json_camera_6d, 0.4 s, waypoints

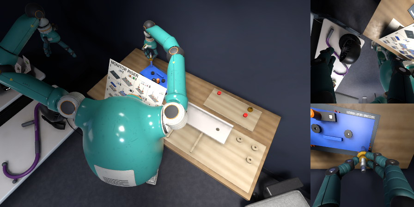R -29 -332 1261, 3 54 84, -84 -44 31, 14, tips 0 -16 145, 12 15 146, -12 15 146. L -515 -271 971, 3 54 84, 99 10 -11, 126, tips 0 75 145, 12 -74 147, -12 -74 147. Base. Camera 1876, -3 -54 -84
{"right": {"position": [-0.029, -0.332, 1.261], "rotation": [-0.538, 0.719, -0.440, -0.842, -0.441, 0.310], "gripper": 0.014, "thumb": [0.000, -0.016, 0.145], "index": [0.012, 0.015, 0.146], "middle": [-0.012, 0.015, 0.146]}, "left": {"position": [-0.515, -0.271, 0.971], "rotation": [0.141, -0.833, 0.534, 0.989, 0.100, -0.105], "gripper": 0.126, "thumb": [0.000, 0.075, 0.145], "index": [0.012, -0.074, 0.147], "middle": [-0.012, -0.074, 0.147]}, "base": [0.000, 0.000, 0.000]}

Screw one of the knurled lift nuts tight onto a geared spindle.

{"right": {"position": [-0.029, -0.334, 1.261], "rotation": [0.311, 0.796, -0.519, -0.950, 0.278, -0.143], "gripper": 0.021, "thumb": [0.000, -0.020, 0.145], "index": [0.012, 0.018, 0.146], "middle": [-0.012, 0.019, 0.146]}, "left": {"position": [-0.515, -0.270, 0.971], "rotation": [0.141, -0.833, 0.534, 0.989, 0.100, -0.105], "gripper": 0.126, "thumb": [0.000, 0.075, 0.145], "index": [0.012, -0.074, 0.147], "middle": [-0.012, -0.074, 0.147]}, "base": [0.000, 0.000, 0.000]}
